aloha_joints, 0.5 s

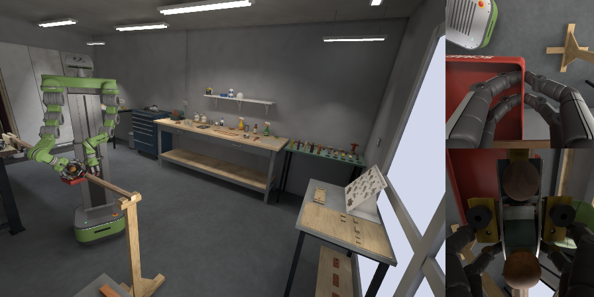R joints 7 35 20 32 164 142 5, 558 -107 95, -31 64 -70, -33 62 71, 116, tips 18 -64 145, 18 67 147, -18 32 146, -18 -29 146. L joints -26 7 40 49 141 117 11, 512 -11 20, 0 0 -100, 91 41 0, 0, tips 18 11 144, 18 -2 143, -18 -1 143, -18 11 144. Torso joints 836. Base. Camera 2148 0 766, -77 55 -32, 56 83 8
[-0.452, 0.117, 0.700, 0.851, 2.455, 2.044, 0.191, 0.00, 0.018, 0.011, 0.144, 0.018, -0.002, 0.143, -0.018, -0.001, 0.143, -0.018, 0.011, 0.144, 0.125, 0.603, 0.353, 0.550, 2.861, 2.478, 0.095, 0.92, 0.018, -0.064, 0.145, 0.018, 0.067, 0.147, -0.018, 0.032, 0.146, -0.018, -0.029, 0.146, 0.836, 0.000, 0.000, 0.000]

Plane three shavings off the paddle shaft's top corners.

[-0.450, 0.112, 0.705, 0.854, 2.457, 2.048, 0.188, 0.00, 0.018, -0.015, 0.129, 0.019, 0.035, 0.113, -0.017, 0.036, 0.111, -0.017, -0.028, 0.116, 0.111, 0.593, 0.322, 0.593, 2.870, 2.478, 0.115, 0.80, 0.018, -0.017, 0.142, 0.018, 0.003, 0.142, -0.018, -0.018, 0.121, -0.018, 0.017, 0.122, 0.837, 0.000, 0.000, 0.000]
